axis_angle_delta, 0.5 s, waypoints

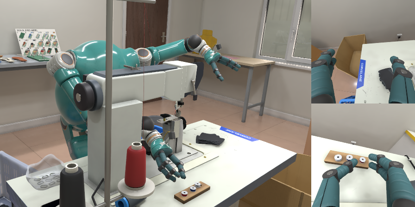R 797 -157 66, 88 -6 -47, 10 -95 30, 25, tips 0 -22 146, 12 21 147, -12 21 147. L 564 393 330, 80 25 -55, 11 -96 -27, 126, tips 0 75 145, 12 -74 147, -12 -74 147. Base. Camera 1416 -832 586, -71 64 -29, 65 76 6

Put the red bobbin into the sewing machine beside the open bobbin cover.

right position: 3.6 -0.6 -2.5; rotation: 0.11 0.35 0.93 1.4; gripper: 2.4; thumb: 0.0 0.0 0.0; index: 0.0 -0.1 0.0; middle: 0.0 -0.1 0.0
left position: 0.0 0.0 0.0
base: 0.0 0.0 0.0
